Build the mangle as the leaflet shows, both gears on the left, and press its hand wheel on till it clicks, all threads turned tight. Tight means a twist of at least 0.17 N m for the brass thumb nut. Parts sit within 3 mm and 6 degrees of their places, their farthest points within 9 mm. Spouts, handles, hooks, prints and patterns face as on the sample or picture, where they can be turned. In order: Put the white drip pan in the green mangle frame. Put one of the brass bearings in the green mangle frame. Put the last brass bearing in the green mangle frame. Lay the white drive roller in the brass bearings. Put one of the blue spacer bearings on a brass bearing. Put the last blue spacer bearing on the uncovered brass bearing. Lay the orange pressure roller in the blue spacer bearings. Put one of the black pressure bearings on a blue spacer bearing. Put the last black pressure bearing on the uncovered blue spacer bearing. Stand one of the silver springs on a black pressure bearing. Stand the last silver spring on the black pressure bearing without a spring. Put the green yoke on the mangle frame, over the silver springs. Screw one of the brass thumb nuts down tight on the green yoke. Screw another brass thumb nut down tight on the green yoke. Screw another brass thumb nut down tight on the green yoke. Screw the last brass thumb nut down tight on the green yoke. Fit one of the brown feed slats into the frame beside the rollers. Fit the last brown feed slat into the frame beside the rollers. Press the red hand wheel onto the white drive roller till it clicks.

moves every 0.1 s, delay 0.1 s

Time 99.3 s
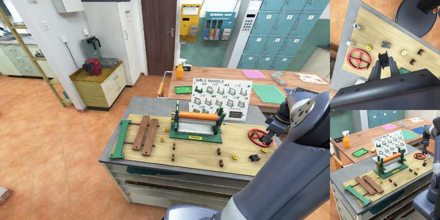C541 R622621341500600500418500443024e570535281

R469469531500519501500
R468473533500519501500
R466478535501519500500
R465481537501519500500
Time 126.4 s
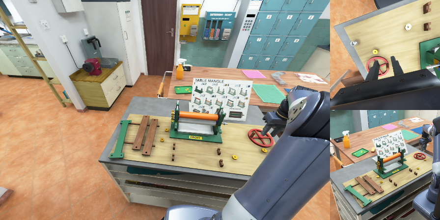C541 R634627346499600501401499515035e577541288

R538522473
R538522472
R536521473
R536522474
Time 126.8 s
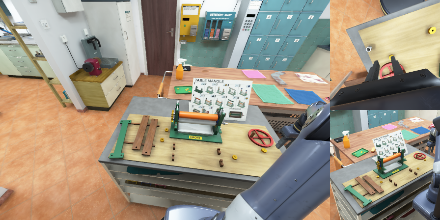C541 R650637335499600501401499515035e587545287

R531521478
R520517485
R511510492
R503504497
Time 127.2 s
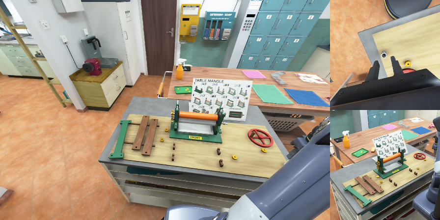C541 R662645326500600501401499515035e596550286

hold
hold
hold
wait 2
R498499500
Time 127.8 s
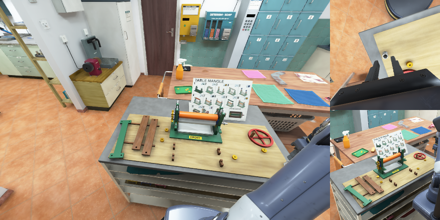C541 R662646326500600501401500515035e597551286

hold
hold
hold
R500509500
R500518500
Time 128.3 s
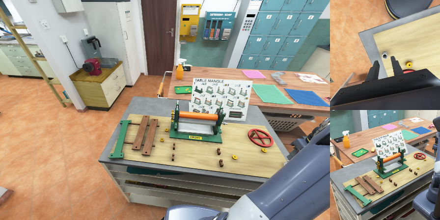C541 R662646326500600501401500515035e597551286

R499524499
R499524499
R499518499
R499511500
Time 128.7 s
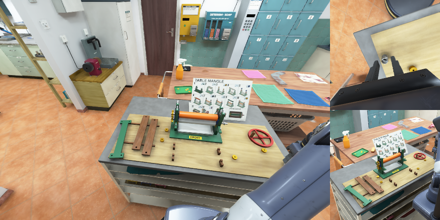C541 R662655326500600501401500515035e600554287

R500504500
hold
R500499499500500500479
hold
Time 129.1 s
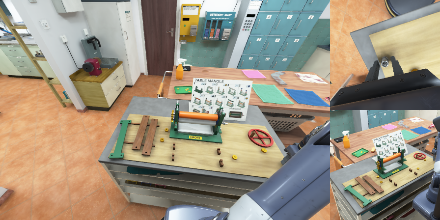C541 R662658326500600501401500515035e601555288

hold
hold
hold
hold
R495491502
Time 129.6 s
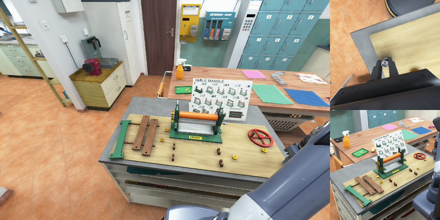C541 R662658326500600501401500515020e601555288

R490483504500500500490
R480479508
R470480512
R461480517
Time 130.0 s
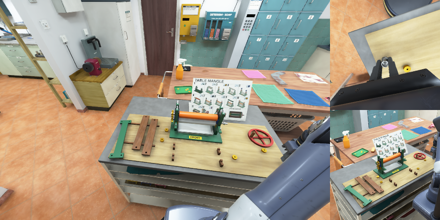C541 R656651329500600501401500515019e596552287

R456481519
R453481520
R454482520
R453482521
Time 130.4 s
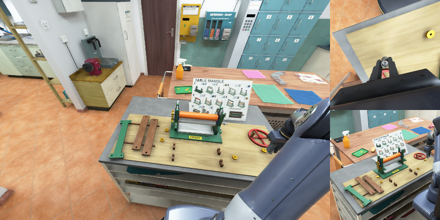C541 R637643338500600501401500515019e584544288

R454483520
R454483520
R453482520
R454483520
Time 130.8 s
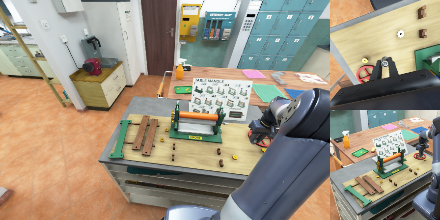C541 R617636347500600501401500515019e572538287

R454482520
R454483520
R454482521
R454483520
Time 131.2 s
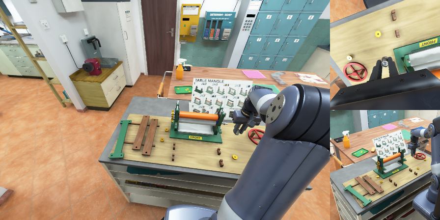C541 R596628356500600501401500515019e563535287

R454482520
R454483520
R454482520
R455483520
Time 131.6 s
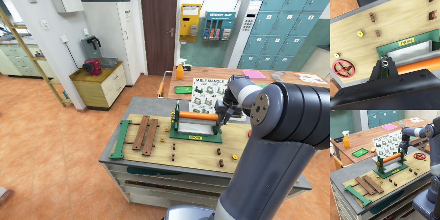C541 R576621366500600501401500515019e555535288

R454483520
R454483520
R455482520
R454482520
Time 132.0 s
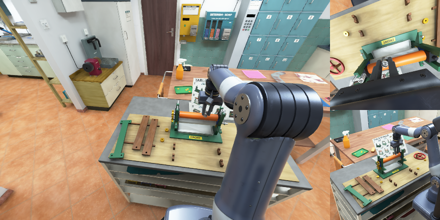C541 R556613375500600501401500515019e549536291

R455483520
R455483520
R454484520
R458491518
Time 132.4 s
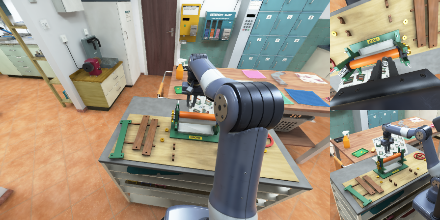C541 R536606384500600501401500515019e543539298

R464498515
R477507510
R488513505
R497509501
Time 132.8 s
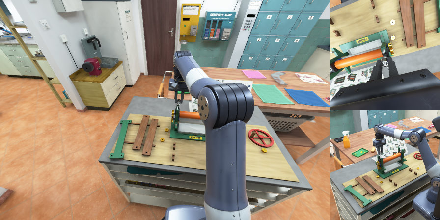C541 R522607390500600500401500515019e537544306

R500502499
hold
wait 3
R502499498
R503499498
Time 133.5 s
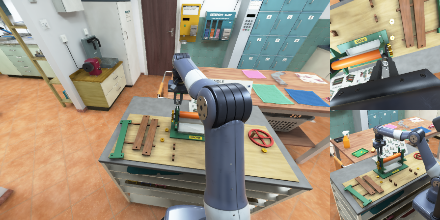C541 R522608390499600501401499515019e536545307

hold
hold
hold
R500503499
R500506498
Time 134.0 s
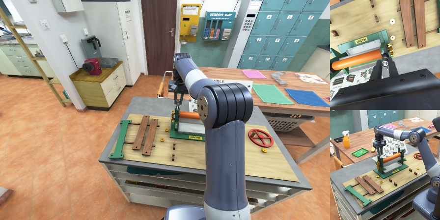C541 R522608390499600501401499515019e536545306

R501508498
R501508499
R501509499
R501509499
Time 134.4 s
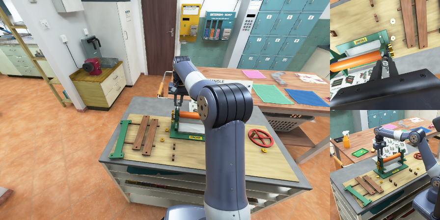C541 R522612390499600501401499515019e536545306

R501508499
R501508499
R500507499
R500506499
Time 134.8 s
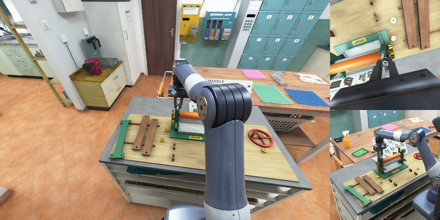C541 R522616390499600501401499515019e536545307

R501504499
R501501499
hold
hold
